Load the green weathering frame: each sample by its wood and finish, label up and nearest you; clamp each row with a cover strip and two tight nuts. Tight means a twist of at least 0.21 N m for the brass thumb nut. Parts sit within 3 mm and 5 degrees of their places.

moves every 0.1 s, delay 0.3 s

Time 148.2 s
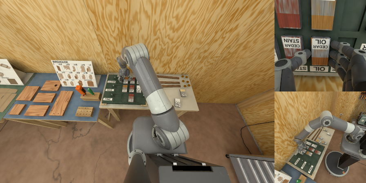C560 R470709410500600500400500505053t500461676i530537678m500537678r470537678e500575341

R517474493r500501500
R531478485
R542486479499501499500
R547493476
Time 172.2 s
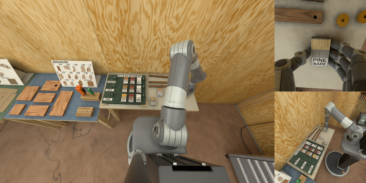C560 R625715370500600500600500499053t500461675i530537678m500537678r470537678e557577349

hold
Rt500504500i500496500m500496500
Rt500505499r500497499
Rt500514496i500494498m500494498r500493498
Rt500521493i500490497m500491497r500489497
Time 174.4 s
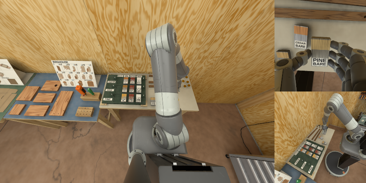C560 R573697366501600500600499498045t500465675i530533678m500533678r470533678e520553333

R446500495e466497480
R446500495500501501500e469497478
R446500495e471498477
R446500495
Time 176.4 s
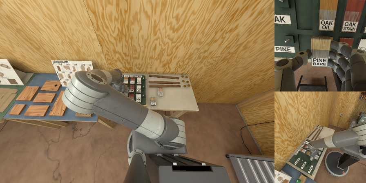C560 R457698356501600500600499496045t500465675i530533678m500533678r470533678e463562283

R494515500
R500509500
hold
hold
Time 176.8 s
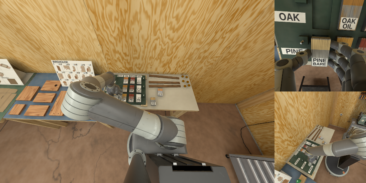C560 R448705356501600500600499495045t500465675i530533678m500533678r470533678e458570283

hold
R500502499
R500504498
R501505499
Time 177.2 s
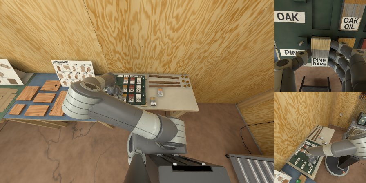C560 R448705356500600500600500495045t500465675i530533678m500533678r470533678e458570283

R501506500500499500500
R500506500
R500505500
R500503500
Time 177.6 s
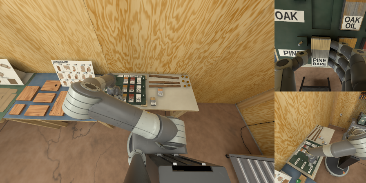C560 R448708355500600500600500496045t500465675i530533678m500533678r470533678e457571284

R500502500
hold
hold
R500501500t500508498i500496499m500496499r500495499
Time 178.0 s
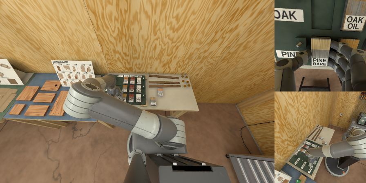C560 R448709355500600500600500496045t500465675i530533678m500533678r470533678e457572284

Rt500501500i500500501m500500501r500500501
Rt500499500i500502500m500502500r500502500
Rt500498500i500503500m500503500r500503500
R501501500t500498500r500503500
Ri500502500m500502500
Ri500502500m500502500r500502500
Ri500502500r500503500
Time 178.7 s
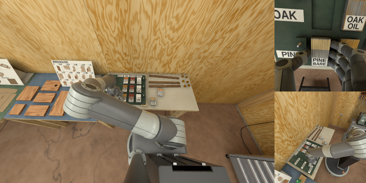C560 R448709355500600500600500496049t500463675i530535678m500535678r470534678e457572284

Rm500502500
Ri500502500
R501498500
R501493500
R502486500i500500501
R504478500
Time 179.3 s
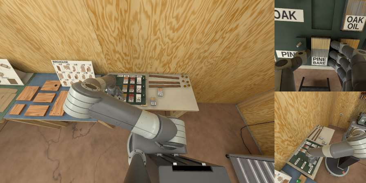C560 R448709355500600500600500496052t500462675i530537678m500537678r470537678e457572284

R515476498t500499500
R531478497
R543485497
R549492497
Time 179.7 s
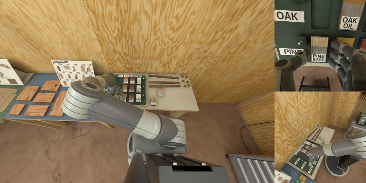C560 R450702355500600500600500496053t500462676i530538678m500538678r470537678e460565282

R551497496e516484510
R551499496500499499500
R551500495
R551500496
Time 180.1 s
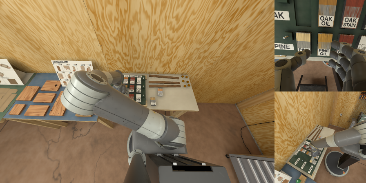C560 R472696353499600500600501496053t500461675i530538679m500538678r470537678e468555285

R552500496
R552500496
R551500496499499500500
R551500496e521493521
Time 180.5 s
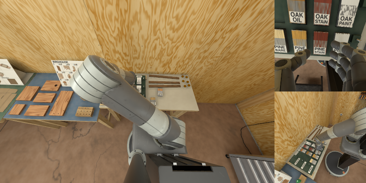C560 R492696351500600501600500497053t500461675i530538679m500538678r470537678e478549293

R551500496e521494520
R551500495e524494522
R550502496500500499500
R549505496
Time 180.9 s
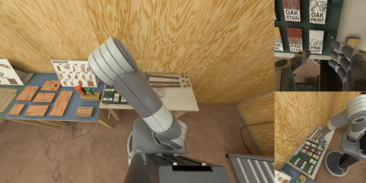C560 R514696349499600500600501498053t500461675i530538679m500538678r470537678e489545302

R541509496500499499500
R529515497
R516517498
R506513500
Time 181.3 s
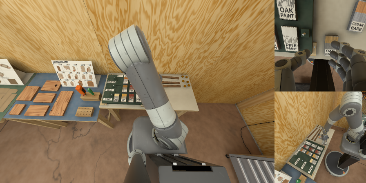C560 R536698347500600500600500498053t500461675i530538679m500538678r470537678e501544313

R501508500
hold
hold
hold
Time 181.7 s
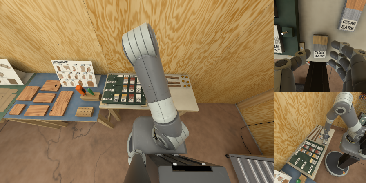C560 R542704346500600500600500499053t500461675i530538679m500538678r470537678e504548321

R499504499
R499509498
R500514499
R500516500
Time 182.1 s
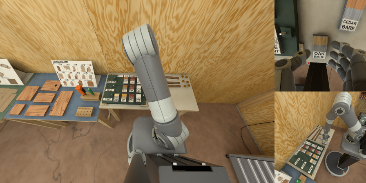C560 R542705346500600500600500499053t500461675i530538679m500538678r470537678e504549321

R500515500
R500512500
R500509500
R500506500
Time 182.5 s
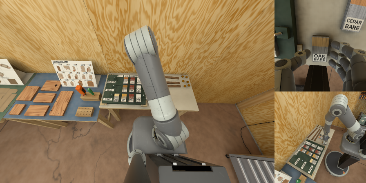C560 R542711346500600500600500499053t500461675i530538679m500538678r470537678e505553327

hold
hold
hold
Rt500504500i500494499m500496500r500496500
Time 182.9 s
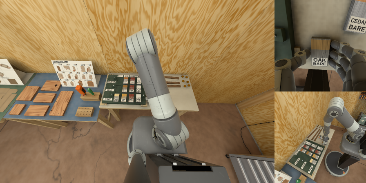C560 R542715346500600500600500499053t500461675i530538679m500538678r470537678e505555329

hold
Rt500504500m500496500r500496500
Rt500503500i500498500m500499500r500499500
Rt500513497i500494499m500495499r500494499
Rt500522493i500489497m500490497r500489497
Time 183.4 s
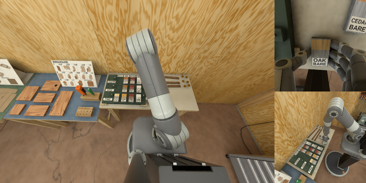C560 R542715346500600500600500499048t500463676i530534678m500534678r470535678e505555329

R500498500t500523492i500488496m500489497r500488497
R500494500t500521494i500486497m500488498r500487498
R500487499t500519494i500487497m500489498r500488497
R500480499t500518495i500488498r500489498
R495472502m500490498
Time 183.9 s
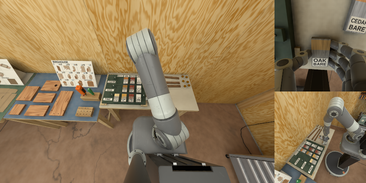C560 R542714346500600500600500499044t500466675i530533678m500534677r470534678e505554328

R486466506t500517496i500489498m500491498r500490498
R474470510t500516496
R462481514t500515496i500490498m500492498r500491498e470497471
R454491518t500515496i500491498r500492498e466506478
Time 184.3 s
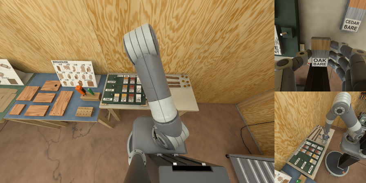C560 R537700348500600500600500499045t500465675i530533678m500533678r470534678e503546317

R451497520500501500500t500514496e468511483
R452500519m500493499
R452500519t500514497
R451500519
